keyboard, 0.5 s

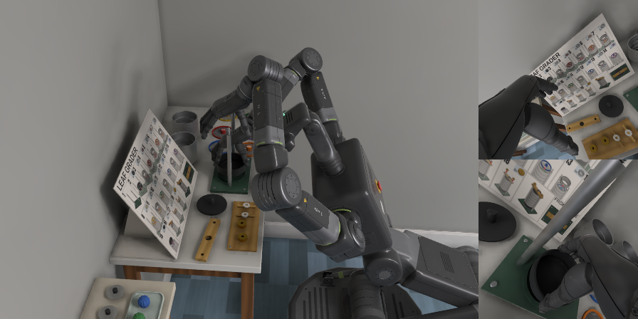R -32 1068 1450, -1 100 -2, -100 -1 8, 95, tips 14 -8 124, 21 102 125, 3 101 126, -13 98 122, -28 96 107. L -37 782 1208, 0 100 0, 100 0 -8, 96, tips 15 12 123, 21 -106 124, 4 -106 125, -13 -107 122, -28 -104 102. Base. Camera 1132, 0 59 81, 100 0 0

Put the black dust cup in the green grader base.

R> d1 f12 k2 j1 x15 thumb 2 0 0 index -1 1 0 middle 1 1 0
